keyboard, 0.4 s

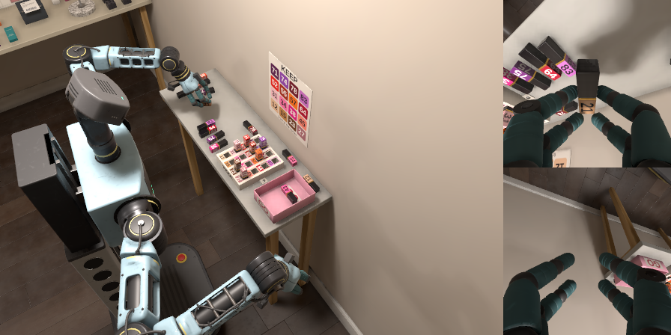R 59 1042 472, 28 88 37, -80 0 60, 27, tips 19 -22 131, 19 21 131, -19 21 131, -19 -21 131. L -226 1123 1237, 45 89 -1, 3 -1 100, 16, tips 19 16 131, 19 -16 131, -19 -12 130, -19 13 130. Base. Camera 1228, -3 78 62, 100 4 0

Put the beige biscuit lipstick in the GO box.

L> d62 r7 s96 e13 x15
